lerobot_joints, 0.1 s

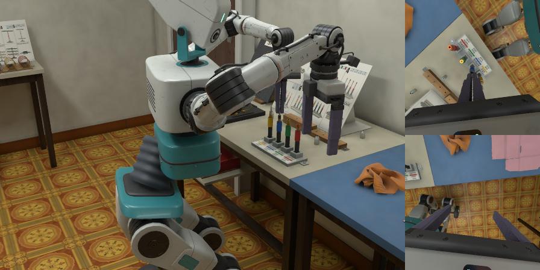R joints 13 118 11 112 126 -102 25, 306 -405 243, 0 0 -100, 0 -100 0, 128. L joints 120 24 -101 102 -63 87 -30, 400 64 155, 0 0 -100, -96 26 0, 4. Torso joints 194. Base. Camera -241 -1393 718, 22 90 -39, 97 -24 -2
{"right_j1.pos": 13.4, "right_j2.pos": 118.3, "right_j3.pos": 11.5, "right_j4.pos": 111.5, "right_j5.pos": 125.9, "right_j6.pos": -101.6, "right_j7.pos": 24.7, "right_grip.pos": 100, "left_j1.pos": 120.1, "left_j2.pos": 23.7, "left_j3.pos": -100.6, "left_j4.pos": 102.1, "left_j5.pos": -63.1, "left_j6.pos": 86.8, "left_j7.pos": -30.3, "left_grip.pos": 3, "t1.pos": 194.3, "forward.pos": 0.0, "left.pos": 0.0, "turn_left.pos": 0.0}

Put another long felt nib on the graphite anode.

{"right_j1.pos": 13.4, "right_j2.pos": 118.2, "right_j3.pos": 11.5, "right_j4.pos": 111.5, "right_j5.pos": 125.9, "right_j6.pos": -101.6, "right_j7.pos": 24.7, "right_grip.pos": 100, "left_j1.pos": 119.9, "left_j2.pos": 23.9, "left_j3.pos": -100.7, "left_j4.pos": 102.3, "left_j5.pos": -63.3, "left_j6.pos": 86.6, "left_j7.pos": -30.3, "left_grip.pos": 0, "t1.pos": 194.3, "forward.pos": 0.0, "left.pos": 0.0, "turn_left.pos": 0.0}
